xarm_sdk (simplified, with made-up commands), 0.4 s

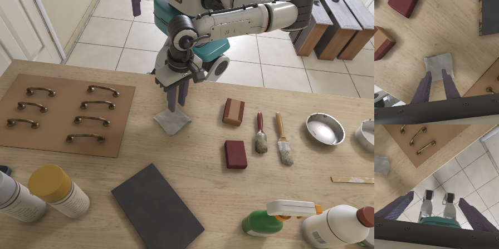R 366 69 250, 0 0 -100, 0 -100 0, 128. L 414 406 85, 1 1 -100, 100 0 1, 29. Camera 728 748 666, -41 -37 -83, -75 65 8
right.set_servo_cartesian([366.4, 69.3, 250.1, -179.9, 0.0, 0.0])
right.set_gripper_position(850)
left.set_servo_cartesian([414.2, 406.2, 85.4, 179.3, -0.3, 90.1])
left.set_gripper_position(196)

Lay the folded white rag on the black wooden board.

right.set_servo_cartesian([366.0, 69.7, 250.1, -180.0, 0.0, 0.0])
left.set_servo_cartesian([386.5, 403.2, 31.5, 174.7, -0.2, 89.7])
